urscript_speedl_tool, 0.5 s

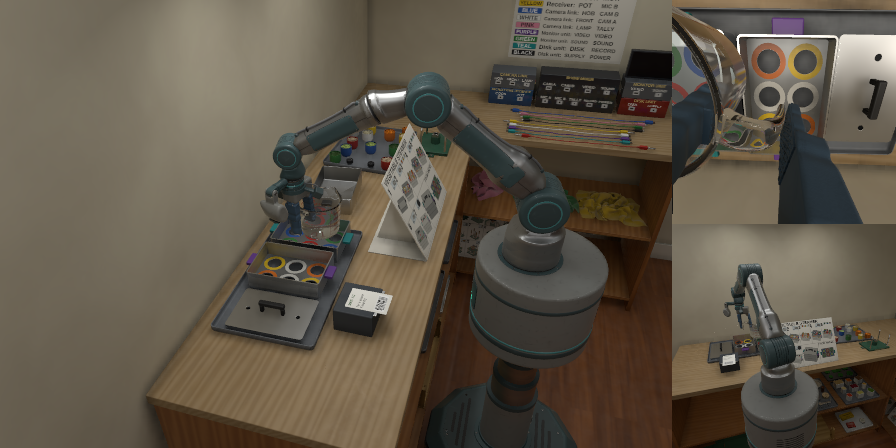R -140 923 1292, 1 100 1, -54 2 -84, 52. Base. Camera 1116, -2 58 82, 100 3 0

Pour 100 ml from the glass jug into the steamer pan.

speedl(in_tool([-0.002, 0.001, 0.000, 0.03, 0.01, 0.01]), a=5)
rq_move(134)
set_base([0.000, 0.000, 0.000])
